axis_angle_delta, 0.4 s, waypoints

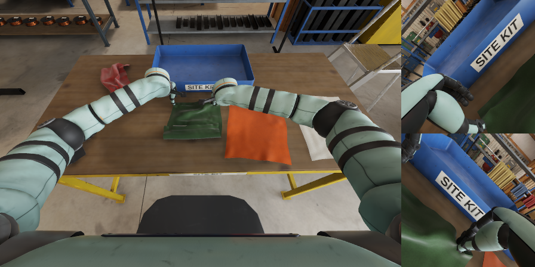R 574 -59 42, 9 6 -99, 100 0 9, 0, tips 12 35 106, 18 40 105, 4 42 106. L 584 118 51, 1 -3 -100, -100 0 -1, 35, tips 13 -16 104, 18 -63 106, 3 -63 106. Base. Head 0 55. Camera 100 0 557, 52 0 -86, 0 -100 0

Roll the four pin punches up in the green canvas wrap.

right position: 0.0 0.0 0.0; rotation: 0.06 1.00 0.07 0.5; gripper: 0.0; thumb: 0.5 3.6 -1.9; index: -0.4 -2.0 -1.2; middle: 0.0 -1.3 -0.8
left position: -0.5 -0.7 -1.9; rotation: -0.32 -0.83 -0.47 1.7; gripper: 3.5; thumb: 0.0 0.0 0.0; index: 0.0 0.0 0.0; middle: -0.1 0.0 0.0
base: 0.0 0.0 0.0
